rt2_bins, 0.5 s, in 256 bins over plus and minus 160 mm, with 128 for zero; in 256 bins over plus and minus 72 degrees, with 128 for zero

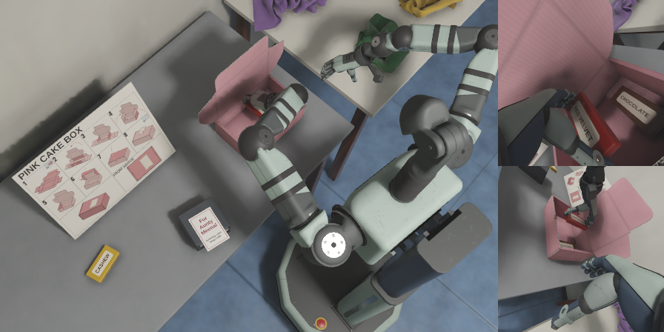R 469 -235 154, 0 -1 -100, 67 74 -1, 81, tips 13 -11 103, 18 89 104, 3 89 106, -11 90 102. L 549 13 110, -1 1 -100, -99 -12 1, 81, tips 13 20 98, 18 -96 100, 3 -95 102, -11 -96 98. Base. Camera -32 560 1585, 28 -25 -93, -62 -79 2

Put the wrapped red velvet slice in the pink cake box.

0 128 128 128 128 128 128 0 128 128 128 128 128 128 128 128 128 128 128 128 127 129 77 128 128 128 0 128 128 128 128 128 128 128 128 128 128 128 128 128 128 128
